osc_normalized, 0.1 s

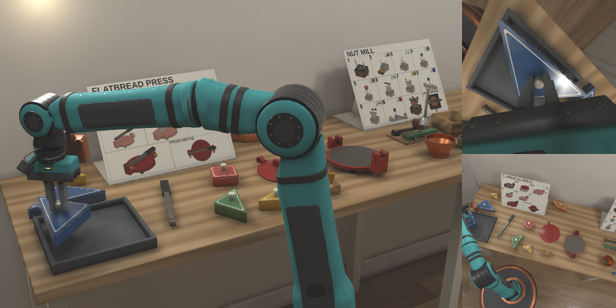R 49 648 967, 0 0 -100, -14 99 -1, 17. Base. Camera -957 -107 1593, 88 29 -39, 30 -95 -2

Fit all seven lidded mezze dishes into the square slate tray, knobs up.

[-0.001, 0.000, -0.009, 0.000, 0.000, 0.000, 0.99, 0.000, 0.000, 0.000]
